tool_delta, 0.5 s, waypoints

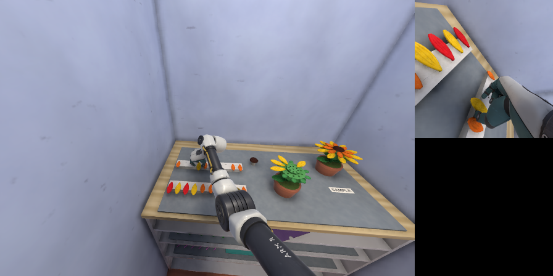R -50 577 591, 3 95 31, -100 0 10, 19, tips 15 23 125, 15 71 126, 6 43 74, -10 40 66, -22 39 59. Base. Head -10 31. Camera 626, 0 55 84, 100 -1 0

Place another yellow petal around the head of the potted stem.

R501500503500500500491t500506500i500494500m500500500r500500500l500500500 B500500500 E500500
